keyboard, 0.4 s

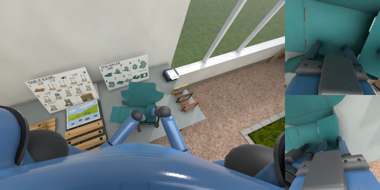R 91 808 311, -17 93 33, 98 17 1, 38. L -31 870 285, 1 97 23, 100 0 -6, 80. Base. Camera 888, 0 86 51, 100 0 0

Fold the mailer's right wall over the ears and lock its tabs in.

R> f8 w2 l1 x2 L> f3
